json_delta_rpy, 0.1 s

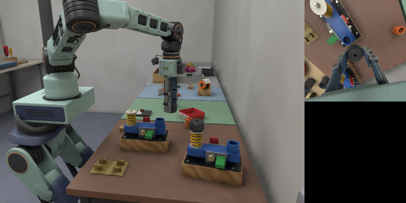R 467 31 179, 1 -1 -100, 33 94 0, 48. Base. Camera 545 -907 483, -15 94 -29, 99 16 -1

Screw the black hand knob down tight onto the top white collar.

{"arm": {"position": {"x": -15.4, "y": -2.1, "z": 5.7}, "rotation": {"roll": 0.4, "pitch": 0.0, "yaw": 7.8}, "grip": 0.30}}
